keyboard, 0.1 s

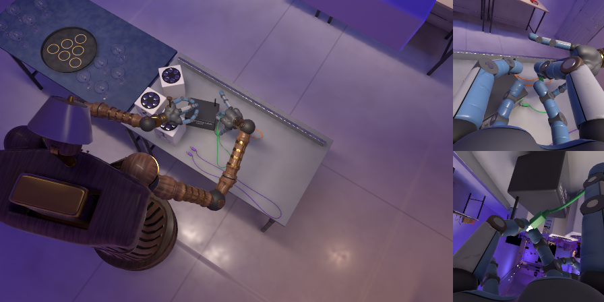R 64 1880 942, -46 66 59, -89 -33 -33, 2, tips 0 -12 178, 123 0 175, 1 10 177, -122 0 175. L -91 1789 935, 83 25 50, 39 -90 -19, 34, tips 0 27 179, 27 0 179, 0 -27 179, -27 0 179. Base. Camera 2877, 5 93 35, 100 -5 0

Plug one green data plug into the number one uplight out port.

R> d5 r10 w9 i2 e2 j5 x2 L> d20 f6
